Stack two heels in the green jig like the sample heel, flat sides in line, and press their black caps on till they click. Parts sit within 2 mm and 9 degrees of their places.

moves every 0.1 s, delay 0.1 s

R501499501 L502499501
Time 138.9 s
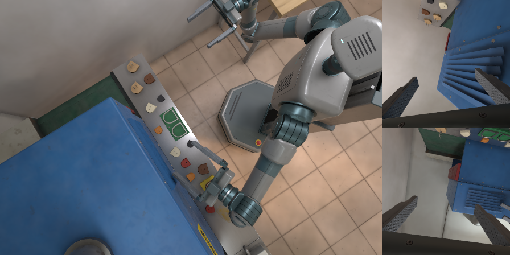C584 R513712371420507441560503420128e593787417 L499692244425530559451534420128e565751181

B500499503
B501497510
B501494520
B502491530
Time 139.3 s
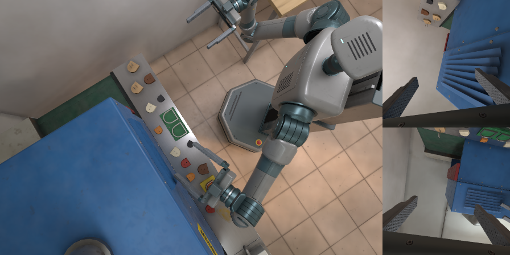C584 R511712368422507438562503422128e591787417 L501692241423530556453534418128e569751180

B502488540
R502499500 B503486549
B504483557
B504481564
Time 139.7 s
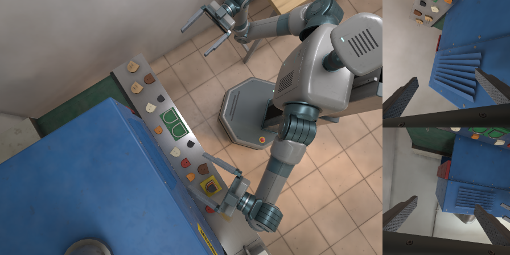C584 R506712356431507428572503431128e578787415 L514692229416530545465534413128e589751177

B505479570
B505478575
B506477579
B506477582
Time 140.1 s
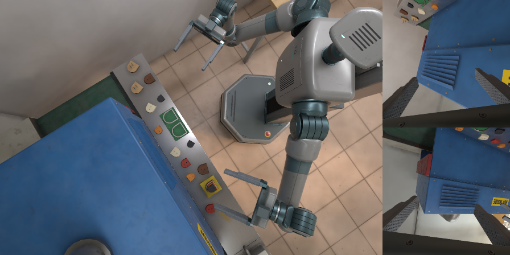C584 R502712336448507415586503448128e560787409 L537692214408530526485534407128e622751180

B506476583
B506476582
L501498501 B506476581
B505477578
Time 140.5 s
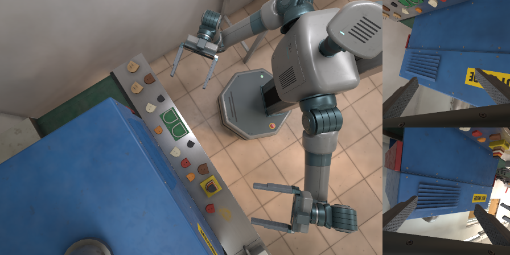C584 R503712313470507405595503470128e541787398 L566692203405530503508534406128e657751190

B505479574
L501499501 B505480569
B504482563
B503484555
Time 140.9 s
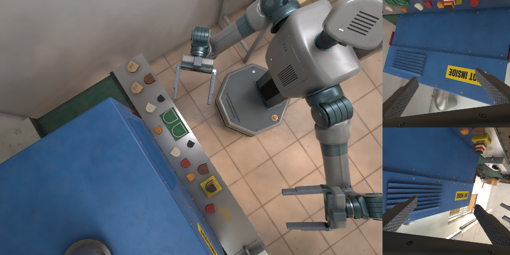C584 R508712294491507401600503491128e528787385 L592692199406530484527534410128e684751206

B503487547
B503489538
B502491529
B501494518
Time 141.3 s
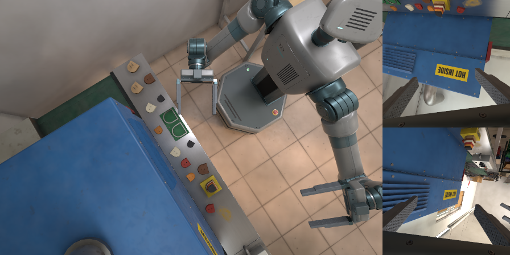C584 R512712284502507400600503502128e521787376 L607692200409530473537534414128e697751217

B500498508
hold
hold
hold
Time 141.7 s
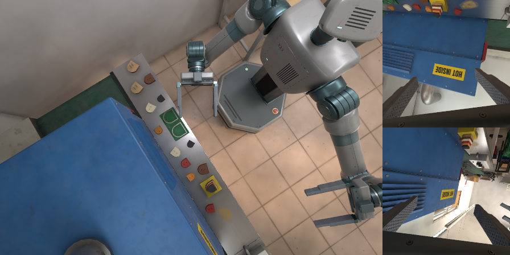C584 R513712283504507400600503504128e521787375 L610692200409530471538534414128e699751218

hold
R500499502
R501496501e500497499 L501496501e500497500
R501490501e500491499 L501490501e500492500
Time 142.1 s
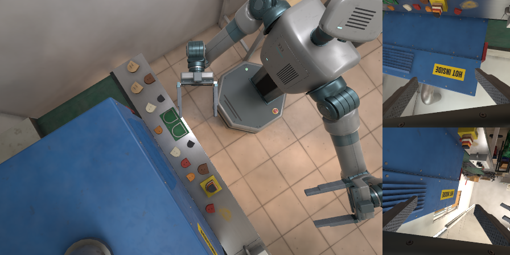C584 R513712283504507400600503504128e521787375 L609692200409530471538534414128e699751218

R501482501e500483500 L501482501e500484500
R500475502e499476499 L500474502e500476499
R500468502e496470497 L500468502e501469497
R500467502e496469497 L500467502e501468497
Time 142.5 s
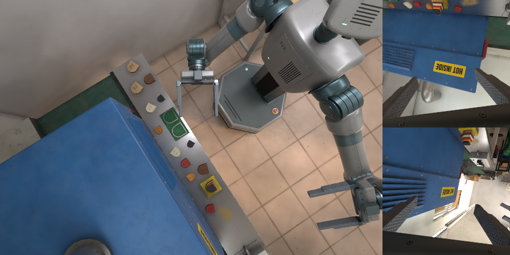C584 R513704283504507400600503504128e520780375 L609685200409530471538534414128e699744218

R500469501e497470498 L500469502e500470498
R500472501e500473499 L501471502e500472500
R500473502e501473500 L501472502e500473500
R501472502e501473500 L501472502e500473500
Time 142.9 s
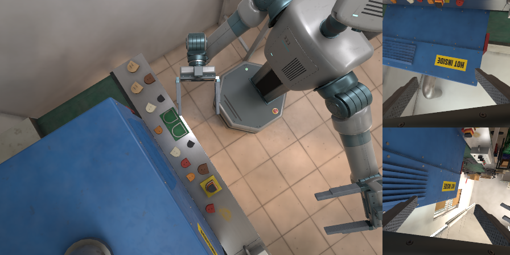C584 R513695283504507400600503504128e519770374 L609675200409530471538534414128e699734217

R501472502e501473500 L500472501e500474500
R501472501e500473499 L500471501e500473500
R500473501e501474500 L500472501e500474500
R500473501e501474500 L500473502e500474501
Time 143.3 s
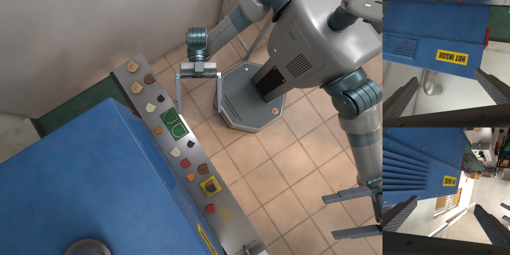C584 R513685283504507400600503504128e519761374 L609666200409530471538534414128e699725217

R500473502e501474500 L501473502e500474501
R500473502e501474500 L501473502e500475501
R501477502e504476502 L501476502e499478502
R501483502e506482503 L500482502e499484504
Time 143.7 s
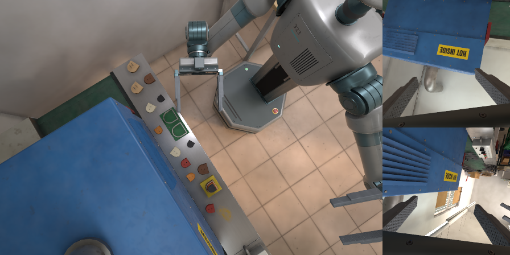C584 R513677283504507400600503504128e519752375 L609658200409530471538534414128e699716217

hold
hold
hold
R500498501
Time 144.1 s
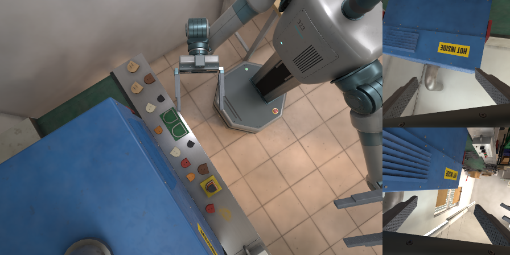C584 R513675283504507400600503504128e521750376 L609656200409530471538534414128e699715218

hold
hold
R512498503499494498460 L496499510502505502460
R526498505499488495460 L490500519504510505460
R543496509498480491460 L483498531508517510460
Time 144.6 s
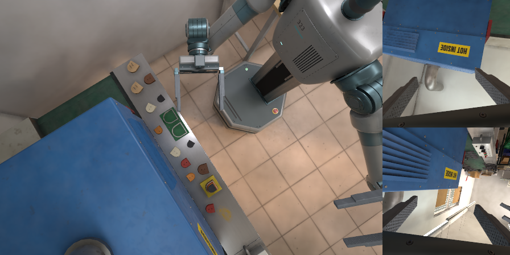C584 R515675283507507400600502507101e521750376 L609656201408530474536535414111e698716219

R556493514498473488484 L480495539510521514473
R565489523497468484500e507504498 L480488545513524518500
R568484532497465481500e509505496 L483482547514525521500
R565478541497464478500e511506494 L488474544516525524500
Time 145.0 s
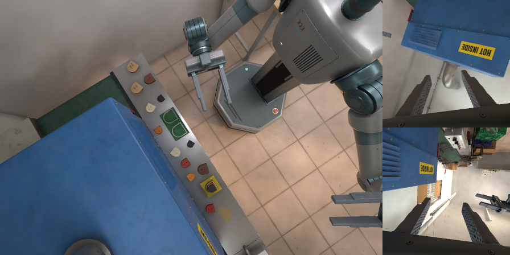C584 R533673288536502407593488536072e523751376 L602654213401516499509549413068e691725221

R559472548497465476500e511505493 L493468538517524527500
R551467554498466475500e512505493 L499463529518522528500
R542463557499467473500 L504460521519519529500
R531459559500468472500 L509458511520517529500
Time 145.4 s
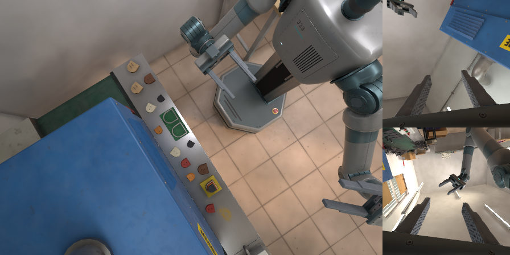C584 R551664303567485427566468568072e526753374 L600644225405484525470562427068e677737225

R521455559501469470500 L513458502521515529500
R510453557502470468500 L516460491523513529500
R500452553504472467500 L518463481525511528500
R489452547506474466500e512505494 L520468471526508528500
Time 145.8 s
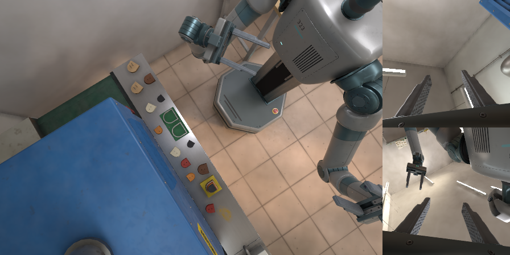C584 R558650321578461452526450583072e530755373 L604631224421447532439562451068e660747231

R480453541508475466500 L521473462528507527500
R471456532509477465500 L519480454529505525500
R464460523511480465500 L517487447531504524500e457517526
R458466513514482464500 L514496441532503522500e462516527
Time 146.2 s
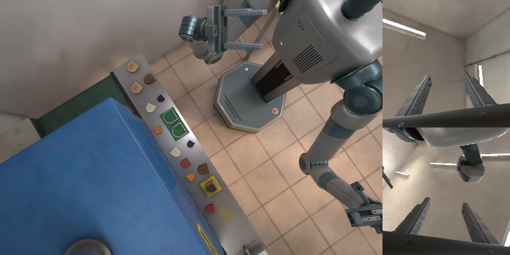C584 R551635333569435467481441578072e532756374 L610622211444419515418552475068e645754238

R453472504516484464500 L510506436533502521500
R448480493519486465500 L505516432534502518500
R445488484520488466500 L500525430536502516500
R445498476522490467500 L494534432536501513500
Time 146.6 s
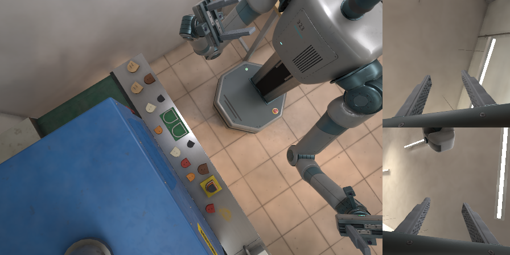C584 R535626334546419463444442559072e529757385 L613625189464408484407537495068e638758246

R446507471522492468500 L490541435535501511500
R446518466524494469500 L484550439535501509500e569496497
R444528462526496469500 L478558442536501507500e569489489
R443541459529498470500 L470567447537501504500e557486485
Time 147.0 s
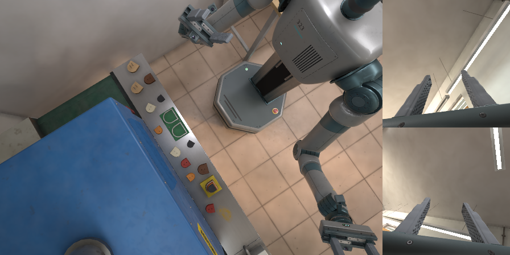C584 R517628323520419445420454538072e521752407 L610638167476417449403523509068e655759248

R442552459530500470500 L465573452537502502500e538486484
R443563462531502472500 L461576461536502500500e522488486
R444572466532504473500 L459577469535503499500e509491487
R446580472533505475500 L458578478534504497500
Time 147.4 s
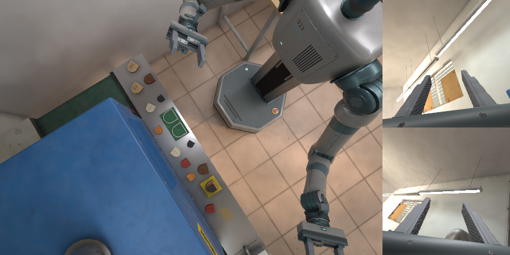C584 R498646309497439421407473525072e507731435 L598662152477444421403514519068e664755244

R448585480533506476500 L456578486534505496500
R450588489532507477500 L455578494533505495500
R452590497531509479500e478425529 L454578502532506494500e484498493
R455591506531509480500 L453578510531506493500e482499494
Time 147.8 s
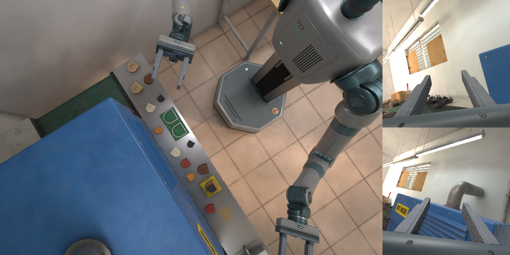C584 R481673302479474406403491524072e497706449 L583688147471478407404508528068e660755242

R457590513530510481500 L454576518530507492500
R460589522530510482500 L455575526530508491500
R463588528530511483500 L456572533530509490500
R465586536529511484500 L458569540529509489500
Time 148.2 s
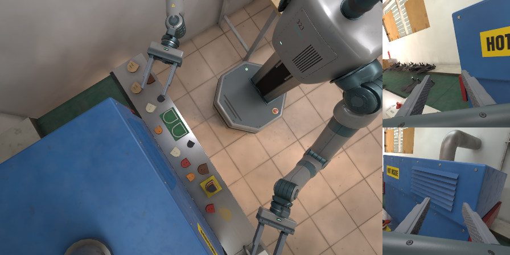C584 R467703306467512406406502534072e493689454 L568714153464513408407506537068e654756242

R468584542529512484500 L459567546529510488500e471502501
R470581550529513485500 L462564553528510488500e470502502
R473576555528513485500 L466560558528511487500
R477568556526512487500 L472553559526510487500
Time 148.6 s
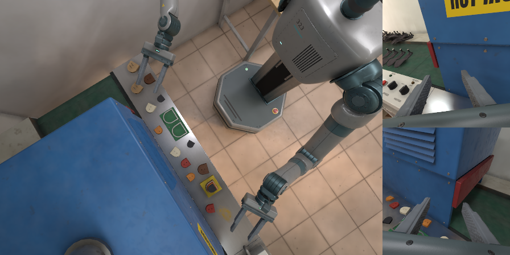C584 R455731320459546421412504548072e492680456 L554736168458546422413503549068e644757243

R481557554523512489500e498487501 L478543555523509488500
R487543545519509491500 L483533547518508491500
R491531535514507493500 L489523536513506493500
R495518521509505496500 L494514523509504496500
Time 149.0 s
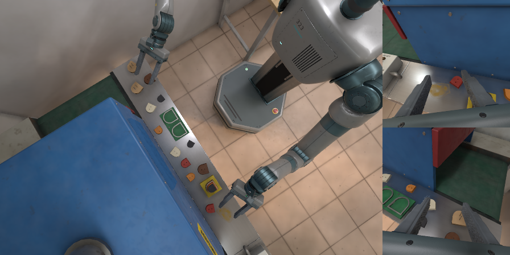C584 R448750337458569441419502559072e492676456 L546751185459569440418501558068e636758245

R499509511
L500502503502501499500
L501500500
hold
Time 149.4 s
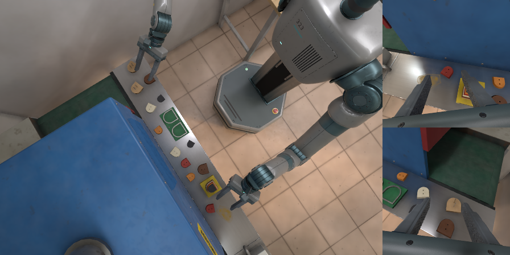C584 R447754341458573446421500562072e492676456 L545753189459573445420500560068e635758246

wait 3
R502498499 L502499499
R502497499 L503499499
hold
L502499500
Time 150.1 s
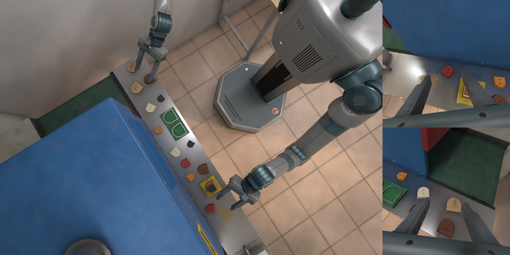C584 R448753341458573446421500562072e492676456 L545753189459573445420500560068e635758246

hold
hold
R495507499
R488516498
R478528497
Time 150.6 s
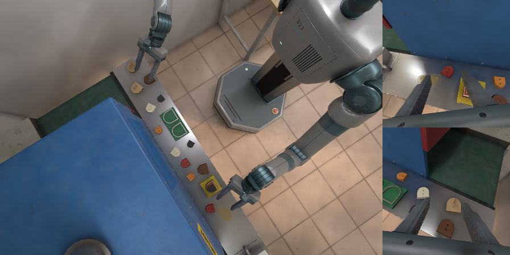C584 R446755341458573446421500562072e492677455 L545753189459573445420500560068e635758246

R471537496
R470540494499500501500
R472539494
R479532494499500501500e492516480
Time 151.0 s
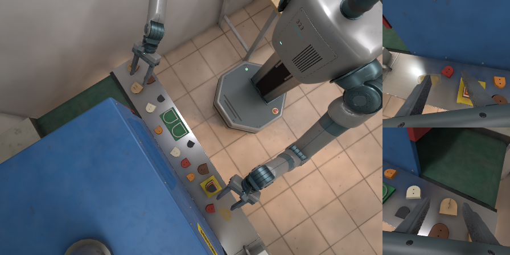C584 R436768339458573446421500561072e489683449 L545753189459573445420500560068e635758246

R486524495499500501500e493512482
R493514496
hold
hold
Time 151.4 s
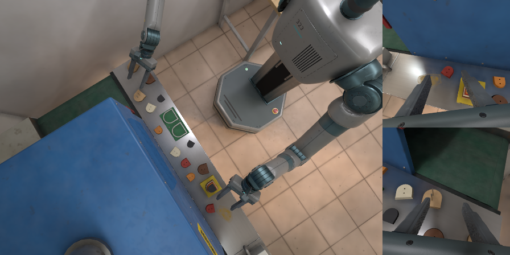C584 R432775337458572445421500561072e487686445 L545753189459573445420500560068e635758246

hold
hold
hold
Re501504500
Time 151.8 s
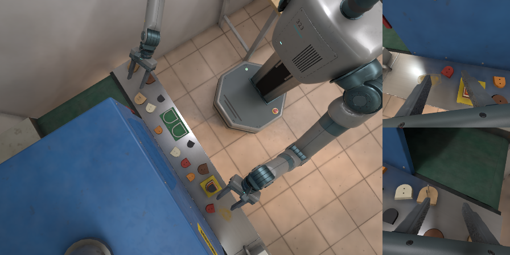C584 R432775337457572445421500561072e487686445 L545753189459573445420500560068e635758246

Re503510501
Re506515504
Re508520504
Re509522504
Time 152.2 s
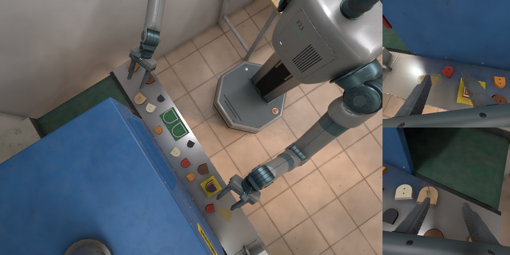C584 R432775337457572445421500561072e489690446 L545753189459573445420500560068e635758246

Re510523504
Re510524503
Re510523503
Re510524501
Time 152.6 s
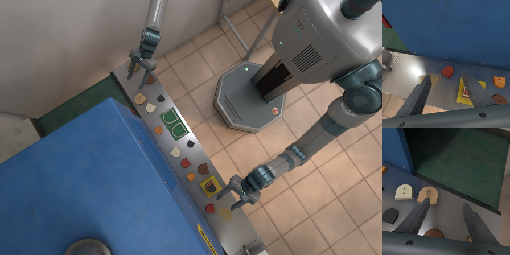C584 R432775337458572445421500561072e493697448 L545753189459573445420500560068e635758246

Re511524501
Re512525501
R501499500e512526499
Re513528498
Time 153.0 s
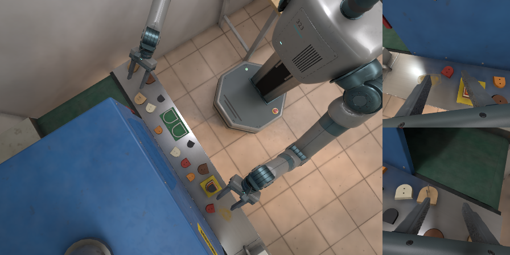C584 R432775337458572445421500561072e496705449 L545753189459573445420500560068e635758246

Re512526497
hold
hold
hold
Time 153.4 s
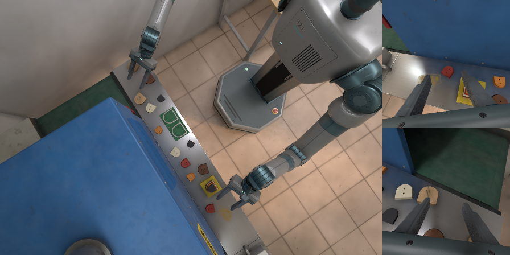C584 R432775337458572445421500561072e500711449 L545753189459573445420500560068e635758246

hold
R501497501
R502492507
R502486515500498500500
R500483529500496500500
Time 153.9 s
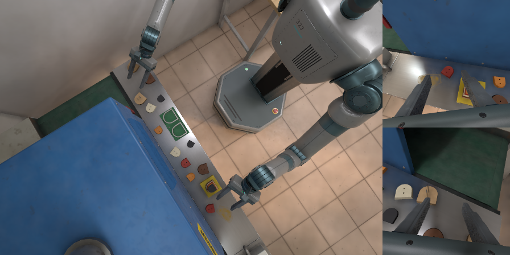C584 R433773339458572445421500561072e500710451 L545753189459573445420500560068e635758246

R498484541500493500500
R494490552500492500500
R490496558500492500500
R488503555500494500500
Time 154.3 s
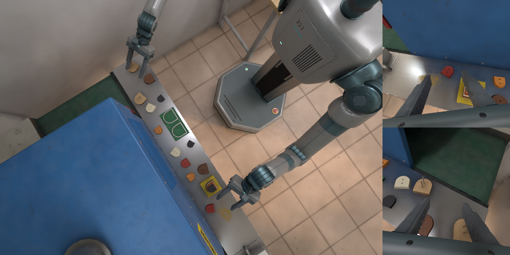C584 R431770354462572442416500554072e502698462 L545753189459573445420500560068e635758246

R487508548
R489512532
R491513519
R495509508
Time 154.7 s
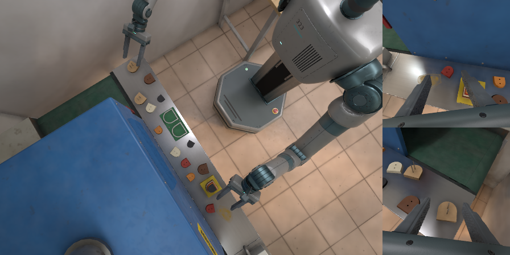C584 R426773367464572440415501552072e504694466 L545753189459573445420500560068e635758245

hold
hold
hold
R499510494
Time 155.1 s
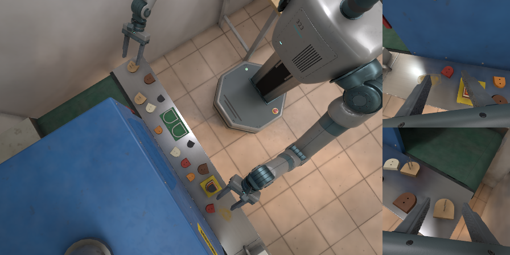C584 R426775368464572440415500552072e504695466 L545753189459573445420500560068e635758246

R496520490
R495529488
R496529491
R499525495
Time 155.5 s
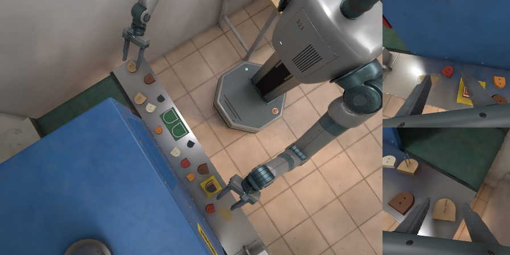C584 R424783365464572440415501552072e503701461 L545753189459573445420500560068e635758245

R500518498
R501510499
hold
hold
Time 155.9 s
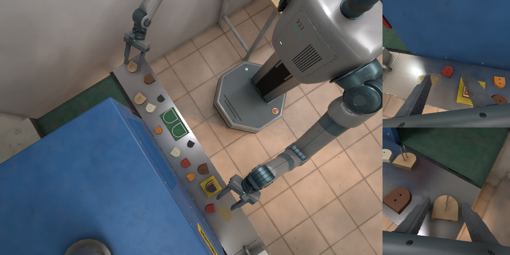C584 R424788364464572440415500552072e503704459 L545753189459573445420500560068e635758246

hold
hold
R501498500500500500460
R501498500500500500460
R501498500500500501460
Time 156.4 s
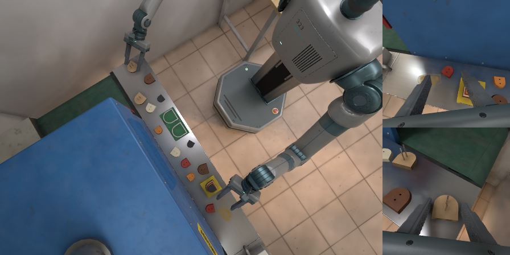C584 R424788364464572441415501552055e503704459 L545753189459573445420500560068e635758246

R501499500500500501490
R503495497500500500490
R506488492500501500490
R513481483500502500500
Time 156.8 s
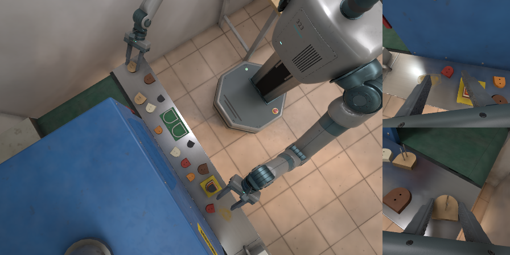C584 R424787364464572441415500552055e503704459 L545753189459573445420500560068e635758246

R522478472500504500500
R529479461500506500500
R535481453500507500500
R537484449500508500500
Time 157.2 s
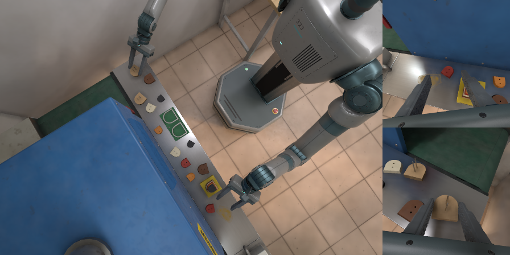C584 R432781353461572443418500557055e503705459 L545753189459573445420500560068e635758246

R538486447499509500500
R538488447499509501500
R539489447499509501500
R539491447500508501500
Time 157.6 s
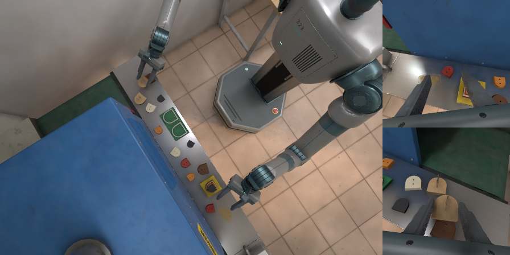C584 R445777335455572447424500565055e505718450 L545753189459573445420500560068e635758245

R540492446500508500500
R539493446500508500500e502539447
R540494446499508500500e504538443
R540495446499508500500e506536440
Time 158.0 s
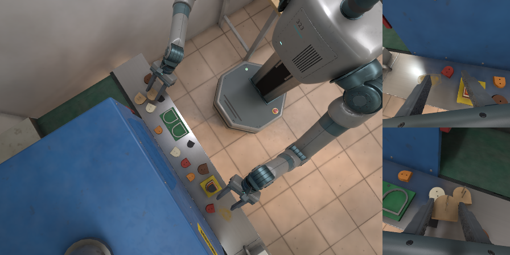C584 R458775317450572451430500572055e506731434 L545753189459573445420500560068e635758246

R540497446500508500500
R540497446500508500500
R540499446500507500500
R540500446500507500500
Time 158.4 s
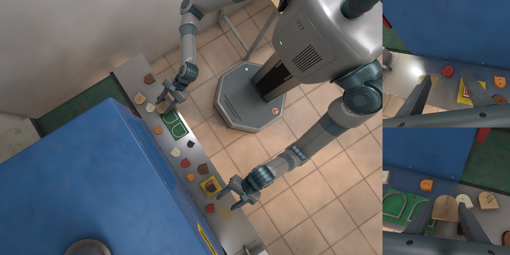C584 R471774299446572456437500578055e510743412 L545753189459573445420500560068e635758246

R540501446500508500500e520523430
R538503449500508500500e521518434
R534505455500507501500e521514441
R528507464500505500500
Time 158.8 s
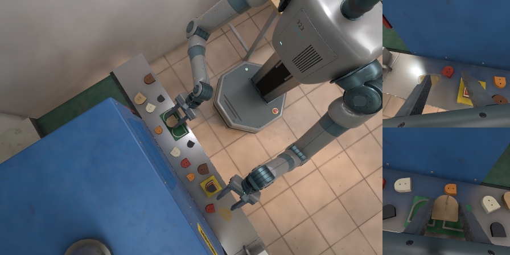C584 R483776282443572461444500583055e517749390 L545753189459573445420500560068e635758246

R520508474
R513507484
hold
R503502498499500500500
